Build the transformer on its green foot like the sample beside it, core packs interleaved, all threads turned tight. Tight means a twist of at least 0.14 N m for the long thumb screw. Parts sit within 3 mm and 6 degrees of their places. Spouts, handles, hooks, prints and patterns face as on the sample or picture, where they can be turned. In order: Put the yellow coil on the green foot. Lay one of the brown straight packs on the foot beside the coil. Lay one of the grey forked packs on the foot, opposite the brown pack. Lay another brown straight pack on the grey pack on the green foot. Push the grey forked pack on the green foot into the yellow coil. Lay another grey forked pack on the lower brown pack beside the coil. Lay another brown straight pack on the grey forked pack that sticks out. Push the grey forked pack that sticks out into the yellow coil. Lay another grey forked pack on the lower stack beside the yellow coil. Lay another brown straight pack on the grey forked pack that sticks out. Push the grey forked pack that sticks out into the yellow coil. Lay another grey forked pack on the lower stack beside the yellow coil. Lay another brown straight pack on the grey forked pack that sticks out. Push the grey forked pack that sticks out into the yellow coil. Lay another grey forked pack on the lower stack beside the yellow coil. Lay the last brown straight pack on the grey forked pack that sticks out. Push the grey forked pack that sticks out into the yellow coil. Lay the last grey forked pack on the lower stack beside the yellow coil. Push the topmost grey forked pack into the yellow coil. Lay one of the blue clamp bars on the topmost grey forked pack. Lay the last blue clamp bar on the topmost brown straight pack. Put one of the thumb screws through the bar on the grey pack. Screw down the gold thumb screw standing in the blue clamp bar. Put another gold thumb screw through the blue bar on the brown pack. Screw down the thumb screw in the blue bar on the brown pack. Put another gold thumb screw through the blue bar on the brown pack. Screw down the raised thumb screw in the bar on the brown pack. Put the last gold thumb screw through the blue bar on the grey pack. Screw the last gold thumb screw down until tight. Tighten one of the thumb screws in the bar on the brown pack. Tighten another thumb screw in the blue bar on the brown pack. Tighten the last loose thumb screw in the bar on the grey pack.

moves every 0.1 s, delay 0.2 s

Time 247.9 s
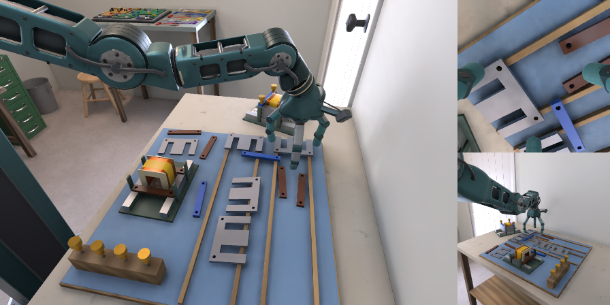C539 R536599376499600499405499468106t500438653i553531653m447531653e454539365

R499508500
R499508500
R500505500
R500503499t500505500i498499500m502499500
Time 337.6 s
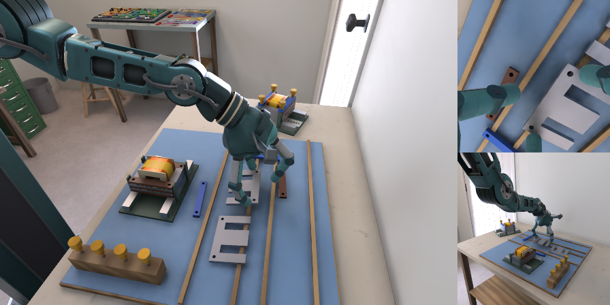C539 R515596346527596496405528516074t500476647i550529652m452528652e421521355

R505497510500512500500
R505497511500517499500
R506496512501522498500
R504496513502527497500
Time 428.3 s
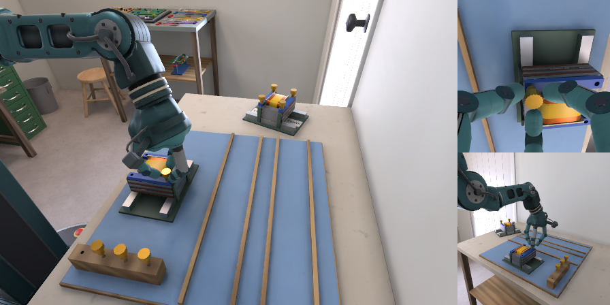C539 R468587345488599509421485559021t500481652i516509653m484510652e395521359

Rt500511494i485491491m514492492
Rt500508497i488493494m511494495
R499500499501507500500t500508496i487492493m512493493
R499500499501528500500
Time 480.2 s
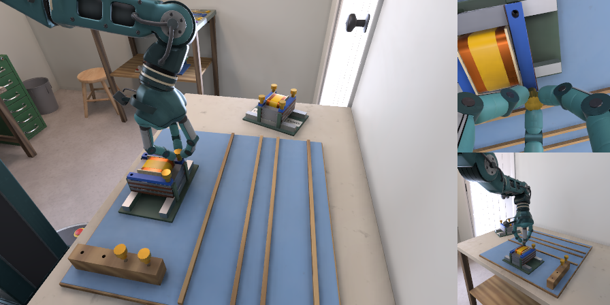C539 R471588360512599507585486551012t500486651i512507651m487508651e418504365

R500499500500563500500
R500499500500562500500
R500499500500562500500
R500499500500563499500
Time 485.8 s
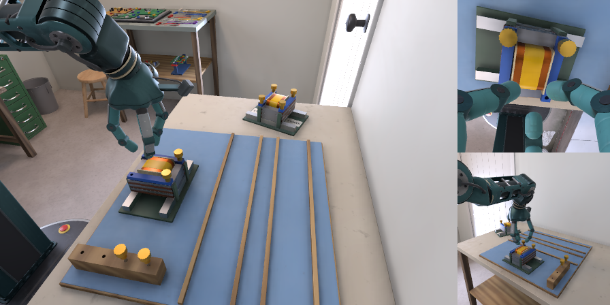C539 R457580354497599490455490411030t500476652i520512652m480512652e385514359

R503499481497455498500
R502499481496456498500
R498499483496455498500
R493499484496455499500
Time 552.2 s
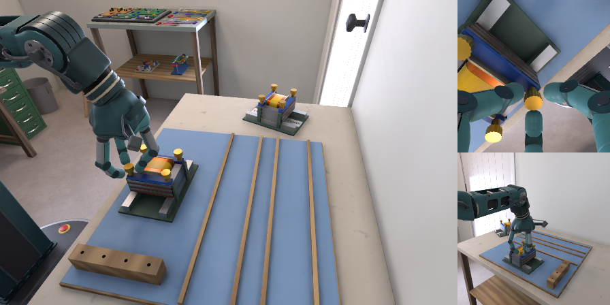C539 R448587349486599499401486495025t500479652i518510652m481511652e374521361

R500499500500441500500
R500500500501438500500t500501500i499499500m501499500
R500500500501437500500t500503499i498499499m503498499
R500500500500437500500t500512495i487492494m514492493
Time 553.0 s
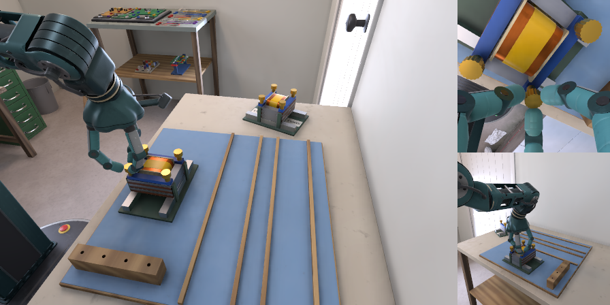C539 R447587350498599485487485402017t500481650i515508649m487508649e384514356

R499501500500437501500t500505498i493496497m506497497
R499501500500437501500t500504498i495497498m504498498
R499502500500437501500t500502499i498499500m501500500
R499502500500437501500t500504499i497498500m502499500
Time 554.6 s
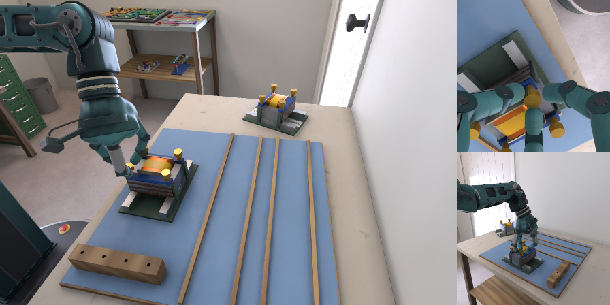C539 R447587350493599514462485591023t500480652i517510652m484509651e379519364

R501501499499459499500t500502499i498499499m504498498
R501500500500482499500t500510495i488493493m514492492
Rt500518490i478487485m525486485
Rt500525484i470483476m530483477
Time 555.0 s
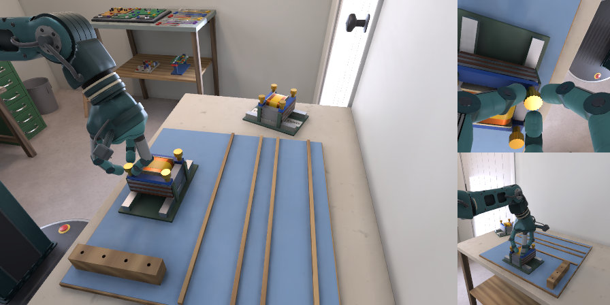C539 R448588349486599505409486538020t500482652i515508652m481511653e374521363

R500499500t500520488i476486482m523487485
Rt500517491i480488486m518490489
Rm518489488
R501497500
hold
Rt500518489i478487484m520488486
Rt500521488i476485481m523486483
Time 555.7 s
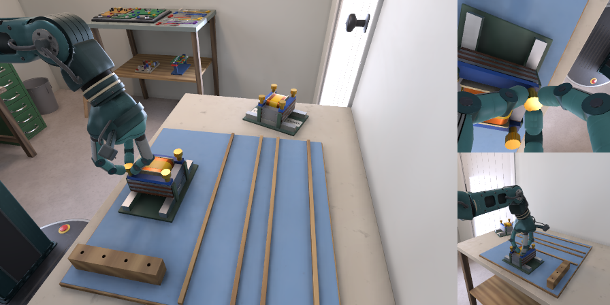C539 R448588349487599505408486535012t500485651i512507650m488507650e374521363

Rt500523486i473484478m526485480
R501498499500508500500t500524485i472483477m527484479
R500497499500530500500i472483477
R500497499500550500500i472483477
R500497499500560499500t500523486i473483478
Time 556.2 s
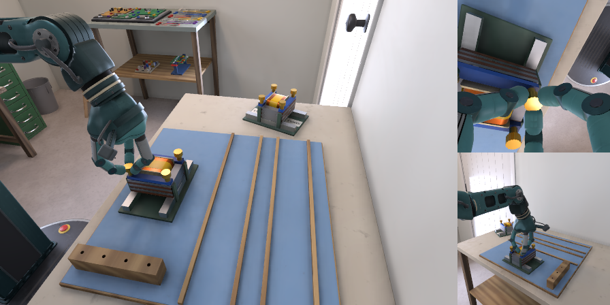C539 R448588349487599505408486536011t500485651i512507650m488507649e374521363

R500497499499562499500
R500497499499563500500
R500497499500563500500i473483478m526485480
R500497499500563500500
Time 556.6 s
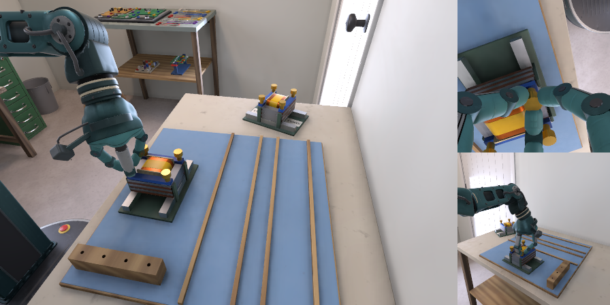C539 R448588349494599513452486587011t500485650i511507650m488507649e378519365

R500497500500563500500i473483478
R500497500501563500500i474483478
R500497500501563500500i474483478
R500497500501563501500i474483478
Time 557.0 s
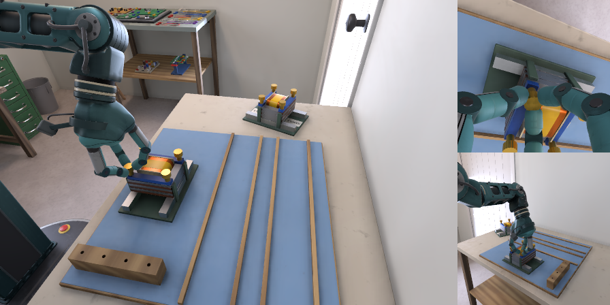C539 R448588349506599513537486592011t500485651i511507650m488507649e387513364

R500497500501564501500i474483478
R500497500501564500500i474483478
R500497500501563499500i474483478
R500497500501563499500i474483478
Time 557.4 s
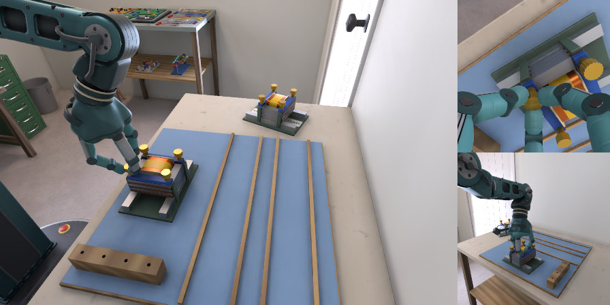C539 R448588350514599503595486529011t500485651i511507650m488507649e395506360

R500497500501563499500i474483478
R500497500501563499500i474483478
R501497500501563499500i474483478
R501497500501563499500i474483478
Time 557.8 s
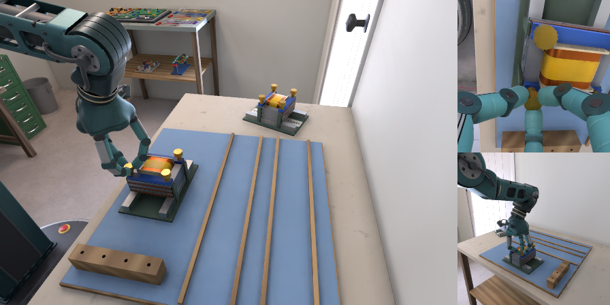C539 R448588350511599490575485436011t500485651i511507650m488507649e393507357

R501497500501564499500i474483478
R500497500501563498500i474483478
R500497499501563498500i474483478m526484480
R500497499500563499500i474483478
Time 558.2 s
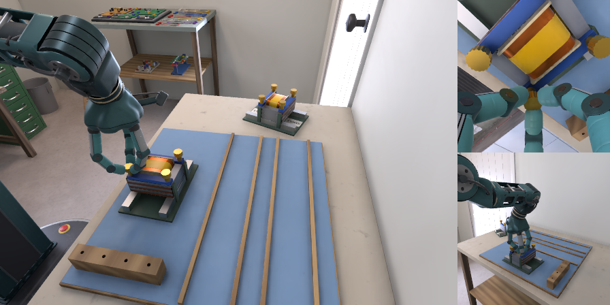C539 R448588349498599485497485401011t500485651i511507650m488507649e386513356

R500497499500563499500i474483479
R500497499500562499500i474483479
R500497499500557498500t500517491i481487486m519488487
R501497500499541498500t500505498i494496497m506496497
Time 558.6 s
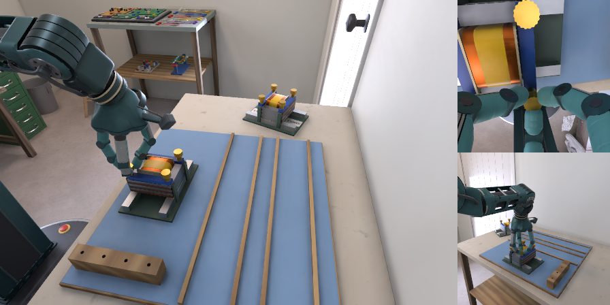C539 R448588349488599491422485440011t500485651i511507650m488507650e377519359

R501496500499523499500t500499500i501500500m499500500
R501497500500510500500t500499500i501501500
R501498500500503500500t500499499m500500499
Ri500500499
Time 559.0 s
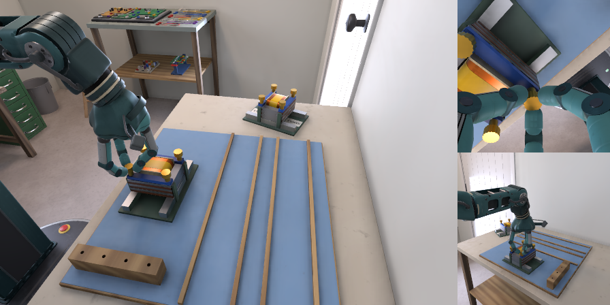C539 R448588349486599499401486495014t500484651i512507651m486508651e374521361

hold
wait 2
R499501501
R499502501
hold
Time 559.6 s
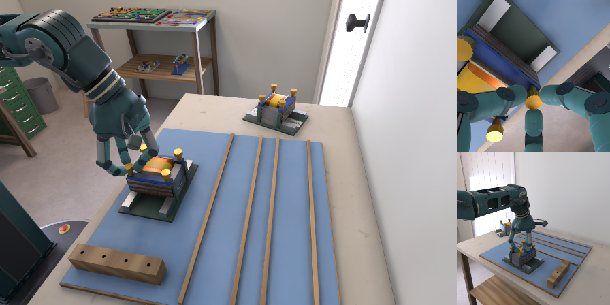C539 R448587349486599500401486498016t500483650i514508650m485509650e374521361

Ri499499499m501499499
hold
Rt500499500
R500501500500497500500t500497501i501501500m498501500
R500500500500491500500t500497500i502501500
R500500500500476500500t500498500m497502500
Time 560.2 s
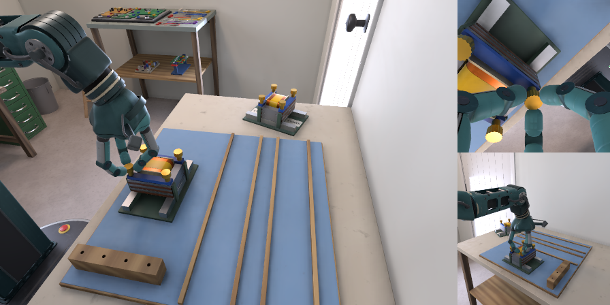C539 R448587349486599500401486498016t500483650i514508650m486508649e374521362

R500499501500457500500t500499500i503502501m499501501
R500499501500444500500t500498501i504502501m497502502
R500499500500439500500t500497502i504502502
R500499500500438500500m497502502
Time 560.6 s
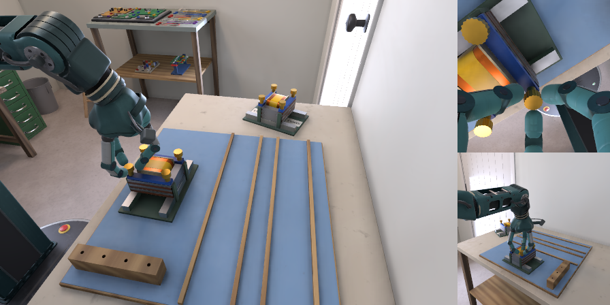C539 R448588349486599496404486474021t500480651i515509650m484509649e375521360

R500499500500437500500t500503499i495497499m504498499
R500500500500437500500t500501500i500500501m500500501
R499500500501437500500t500505498i495497498m505497498
R499499500500437501500t500509497i489494495m511494495
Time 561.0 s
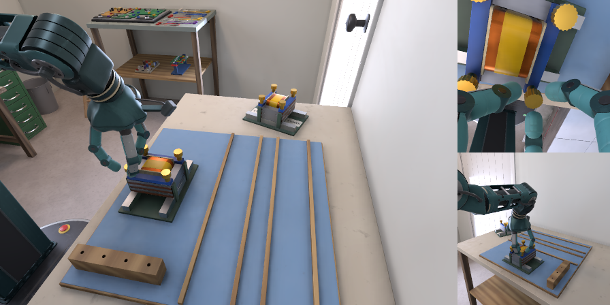C539 R448587350496599486468485407027t500478652i518511652m481511652e381517357

R500499499500438501500t500499501i502501501m499501501
R500500499500438501500
R499500500500437500500t500494502i506504502m493504503
R499500500500437500500t500497501i503502501m497502501
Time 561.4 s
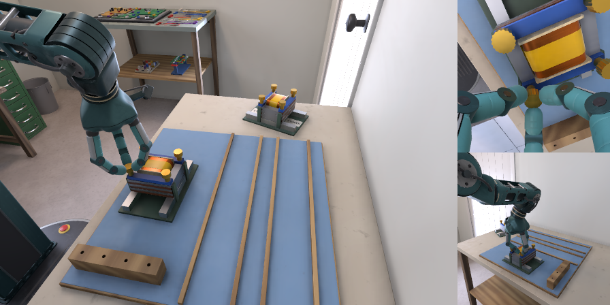C539 R448587349508599488552485416015t500483651i514508650m487507650e391509356

R500499500500438500500t500499500
R501499500500438501500t500501500
R500500500500437501500i499500500
R500500499500437500500
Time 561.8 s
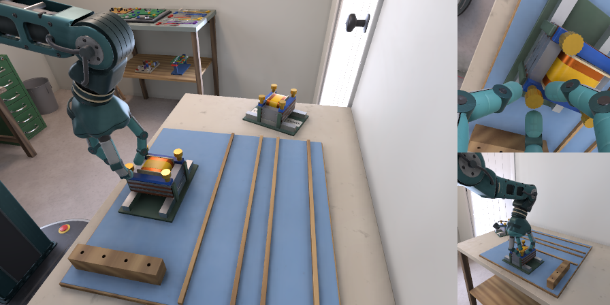C539 R448587349515599498598485488027t500478653i519511652m481511652e395506359

R500500499499437500500
R500500500499437500500
R500500500500438500500
R501500500500438500500
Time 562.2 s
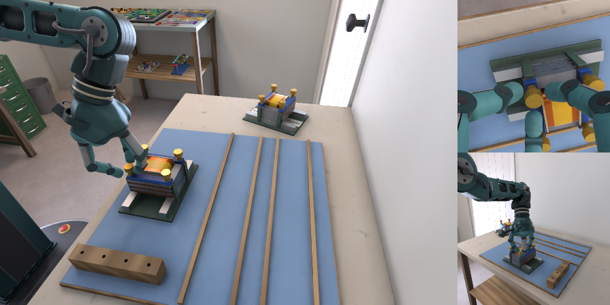C539 R448587349510599510571486569026t500479653i519511652m481511652e391510363

R501500500500438500500
R500500500499437500500
R500501500500437499500
R500501501500438499500t500505500i496498500m504498500
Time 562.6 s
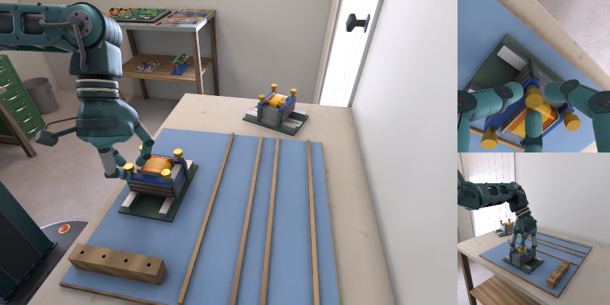C539 R448587349498599515491485599026t500479653i518511652m481511652e383517364

R500501501500439500500
R500501500499451500500t500505500i496497500m504498500
R501501499500473499500t500502499i498499499m502499499
Rt500508496i490494495m510494495
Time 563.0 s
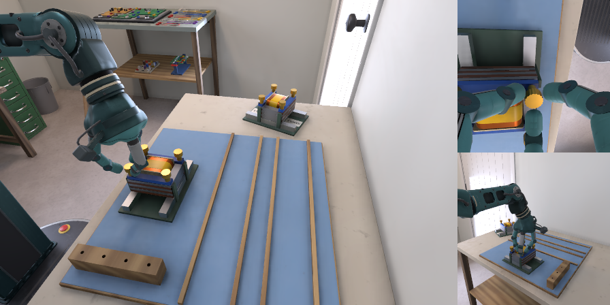C539 R448587350488599508418485556020t500482653i516509653m483510652e375521364

Rt500510495i487492493m512493493
Rt500508497i489494495m510494495
R499500500500511500500t500509496i487493493m512493494
R498500500500532501500
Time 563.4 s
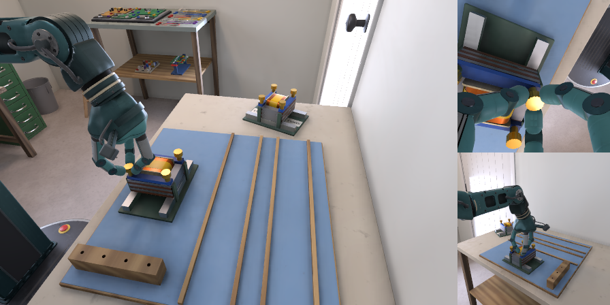C539 R448588349487599505407486535013t500486651i513508652m487508651e374521363

R498500500500550501500i488493493
R498500500500559501500i487493492m512493493
R498500500499562500500t500510495i487492492m513493492
R498500500499563500500
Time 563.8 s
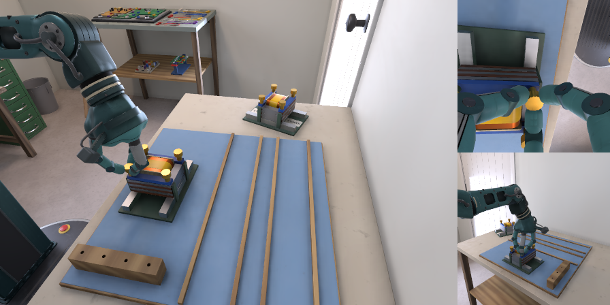C539 R448588349490599510427486567013t500486652i513508652m487507651e376521364

R498499501500563501500m512493493
R498499501500563501500
R499499501500563501500
R499499501500563501500
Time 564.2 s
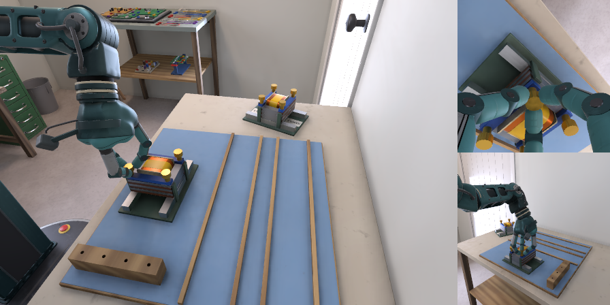C539 R448588349501599514506486599012t500486651i513507651m487507651e383516364

R499499502500563500500
R500499502500563500500
R500499501500563500500
R500499501501563500500
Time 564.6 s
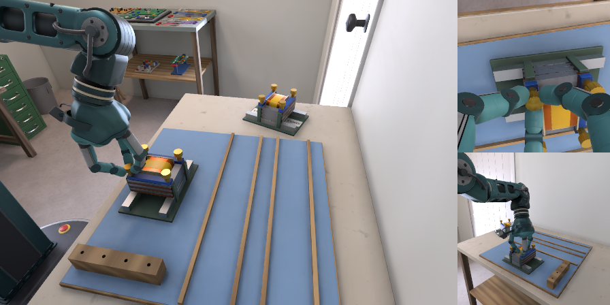C539 R447588349511599509574486566012t500486651i513507651m487508651e392509362

R501499501501562500500
R501499501500562500500
R501499501500562500500
R501499500500563500500
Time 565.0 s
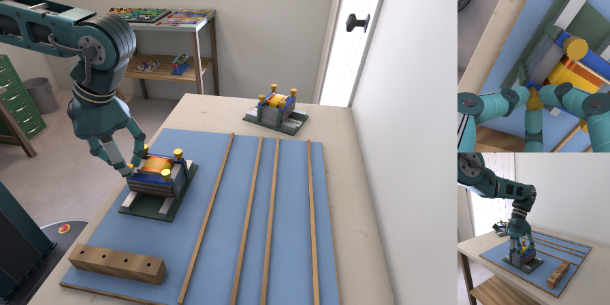C539 R447588350514599496595486473012t500486651i513507651m487508651e395505358

R501499500501563499500m513492492
R501499500500563499500
R501499499500563499500
R501499499500563500500
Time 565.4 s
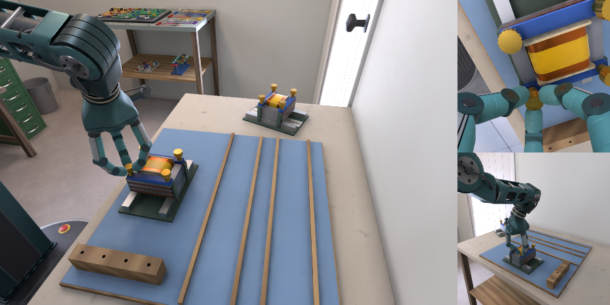C539 R448588350506599487549486414012t500486651i513507651m487508651e390510356

R500499499500563500500
R500499499500562499500
R500499498499562499500
R499499498499561500500
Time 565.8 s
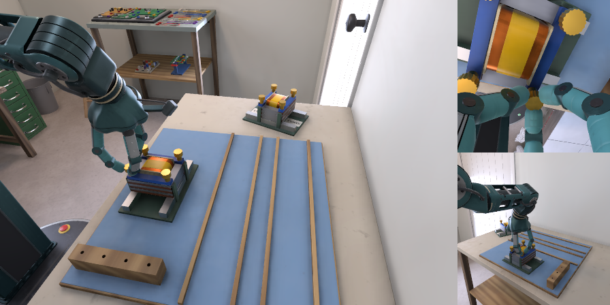C539 R448588350494599487464486408012t500486651i513507651m487508651e381517357

R499499499499556500500t500507497i491494495m509494495
R499499499499540500500t500502499i497498499m503498499
R499499499499523500500t500499500i501500500m499500500
R499499500500510500500t500499500i501501500m499501500
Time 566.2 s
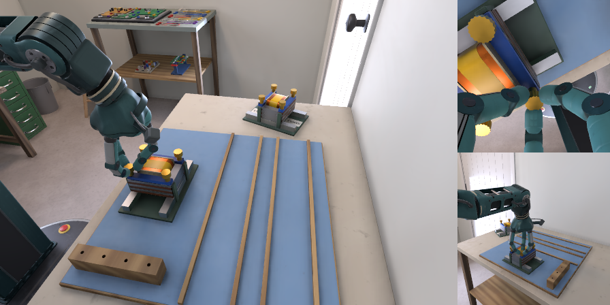C539 R448588350486599497404486477013t500486651i513508652m487507651e375521361

Rt500498499i502501499m499501499
Rt500498499i502501499m498501499
Rt500497500
R499501500499498500500t500497500i503502500m497502500
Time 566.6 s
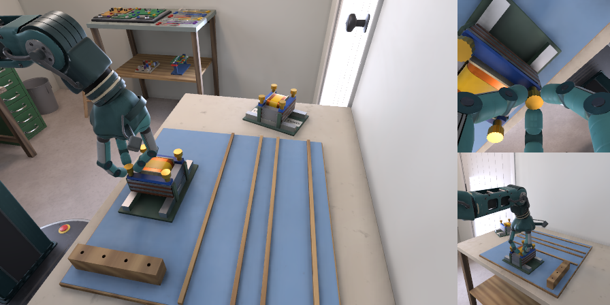C539 R448587349486599500401486498017t500483651i515509652m485509651e374521361

R499501500499493500500t500494501i504503501m496502501
R499500500500484500500m496502501
R499499500500466501500t500495501i503502501m497502501
R499499501500449501500t500496501
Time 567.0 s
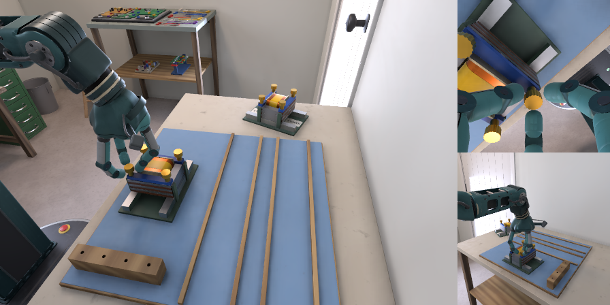C539 R448588349486599498401486492025t500479651i518511652m482511651e374521362

R500499501500440500500
R500499500501439500500t500502500i498499500m502499500
R500500500501439500500t500504499i495497498m504497498
R500500500500439500500t500512495i486492493m514492493
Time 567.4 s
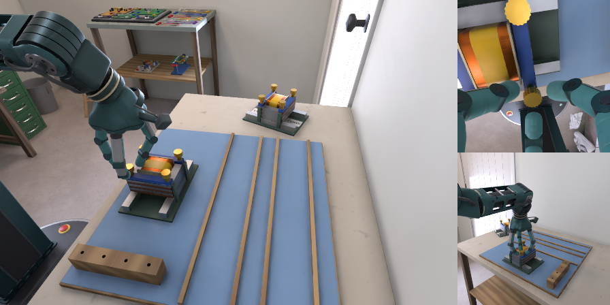C539 R447587350489599490424485437031t500475652i520512652m480512652e376520359

R500500500500439500500t500518492i477487487m522487487
R500499500500439501500t500499501i504502502m497502502
R499500500500439501500t500498501i501500501m496502503
R499501500500439501500t500499500
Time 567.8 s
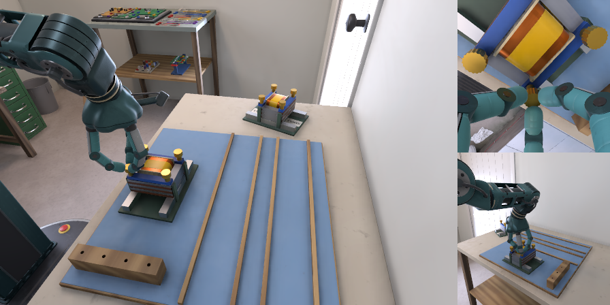C539 R447587349502599485509485402010t500484649i512507649m490506647e384514356

R499500500501439501500t500502500i496498499m502499500
R500499500501438501500t500497502i505503502m496503502
R499500500500439501500i506503503
R499500500500439500500i506504503
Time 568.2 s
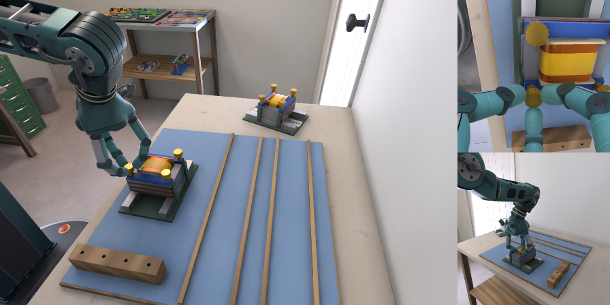C539 R447587349511599492581486444016t500483650i514508651m487508650e393507357

R500499500500439500500i502501501
R501499499500439500500
R501500499500439500500i499499499
R501500500500439500500
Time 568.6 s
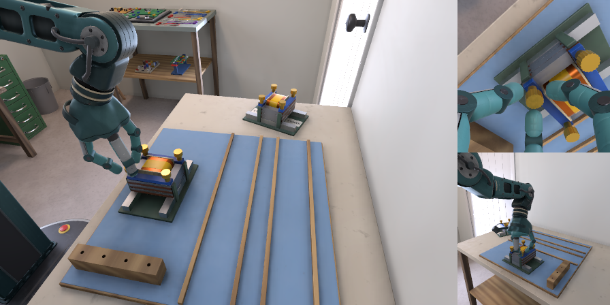C539 R447587349514599504596486526026t500479652i520511653m482510652e395506360

R500500500499439500500
R500500500499439500500
R500500500500439500500
R501500500500439500500
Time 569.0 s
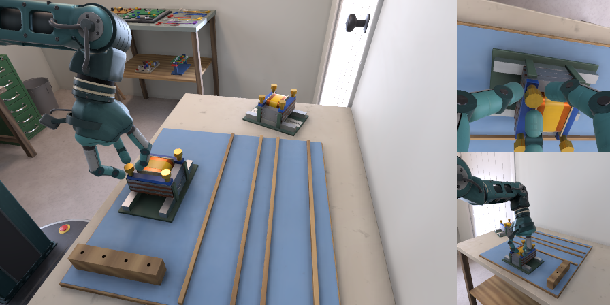C539 R448587349506599513542486590025t500479652i519511652m482510652e389512364

R500501500500439500500
R500501501500439500500t500503500i497498500m502499500
R500502501500439500500t500505500i496498500m504498500
R501502500499445499500i496498500
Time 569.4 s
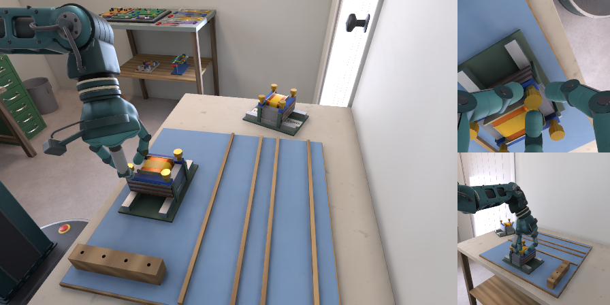C539 R448587349493599513458485590025t500479652i519511652m482510652e380518365

R500501499499466499500t500503500i496498500m504498500
R500500499500487500500t500506497i492496496m507496496
Rt500511494i485492491m514492491
R500500500500500500500t500513493i485491490m515491490
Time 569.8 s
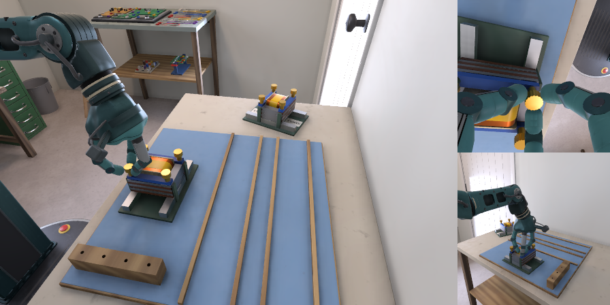C539 R448588349488599506413487548016t500483653i514508653m486508652e375521363

R500500500500505500500t500513493i484491490m516491490
R499499500500525500500t500512494i485491491m515492491
R499499499501545500500
R499500499500556500500i485491490
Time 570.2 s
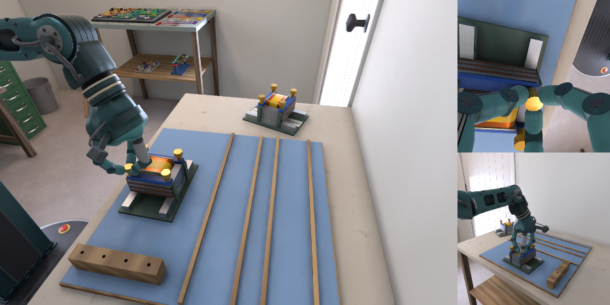C539 R448588349488599507416486553012t500485651i513507651m487507651e375521363

R498499500500558500500t500514492i482490488m518490488
R498499500499557500500t500516491i480488486m520488486
R499499500500557500500t500519489i478487484m523487484
R499499500500557500500
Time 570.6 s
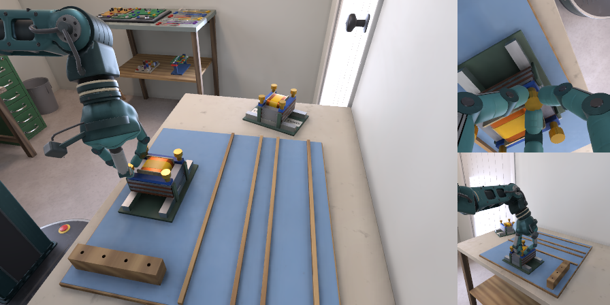C539 R448588349497599514477486596012t500485651i512507651m487507651e379519364

R499499500500558500500
R499499501500558501500
R499499501500557501500
R499499501500557500500
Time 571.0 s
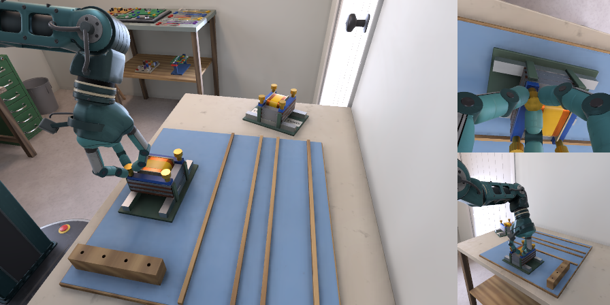C539 R447588349508599511555486583012t500486651i512507651m487507651e388513364

R499499501500557500500
R500499501501557500500
R500499501500557500500
R500499500500558500500
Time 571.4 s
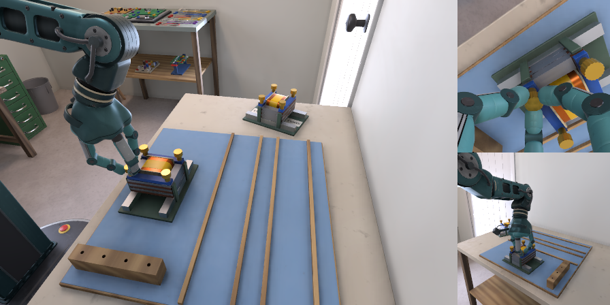C539 R447588350514599502598486517012t500486651i512507651m487507651e395506361

R500499500500558499500
R500499500500557499500
R500499500500557499500
R501499500500558500500
